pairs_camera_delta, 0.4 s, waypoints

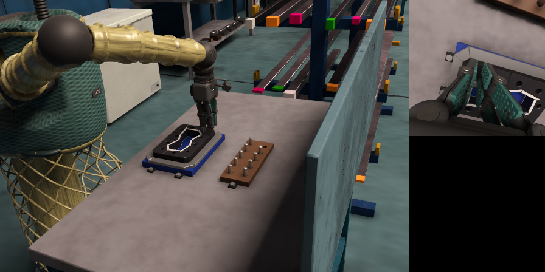R 13 -49 1375, 8 88 46, -43 45 -78, 10. Base. Camera 687, -8 -88 -47

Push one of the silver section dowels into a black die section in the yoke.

position x=+2 y=+18 z=+10 rotation rx=+0.1 ry=-0.2 rz=-0.2 grip=+10
